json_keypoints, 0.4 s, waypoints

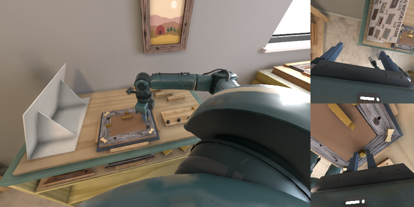R 410 -312 62, 0 0 -100, 47 -88 0, 23. L 596 254 414, 29 -19 -94, -56 -83 -1, 110. Base. Head -45 42. Camera 88 -59 521, 52 -53 -67, -71 -71 0
{"right": {"points": [410.3, -311.4, 181.5, 400.3, -293.0, 61.4, 420.6, -331.1, 61.7]}, "left": {"points": [561.6, 275.9, 526.6, 559.9, 199.6, 413.5, 632.3, 307.6, 414.2]}, "base": [0.0, 0.0, 0.000], "head": [-0.786, 0.734]}

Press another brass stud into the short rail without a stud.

{"right": {"points": [410.5, -311.4, 185.4, 400.2, -292.5, 65.4, 420.8, -331.3, 65.5]}, "left": {"points": [562.0, 275.6, 526.5, 560.2, 199.3, 413.4, 632.6, 307.3, 414.1]}, "base": [0.0, -0.3, 0.000], "head": [-0.784, 0.734]}
